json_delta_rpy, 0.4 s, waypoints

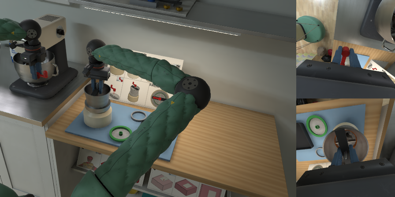R 756 -208 192, 0 0 -100, 14 99 0, 22. L 735 61 255, 0 0 -100, 97 -25 0, 23. Camera -309 -424 872, 84 -2 -55, 4 -100 9

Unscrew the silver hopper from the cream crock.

{"right": {"position": {"x": 0.3, "y": 0.4, "z": 1.4}, "rotation": {"roll": 0.0, "pitch": 0.0, "yaw": 49.4}, "grip": 0.01}, "left": {"position": {"x": 0.1, "y": 0.1, "z": 0.0}, "grip": 0.00}}
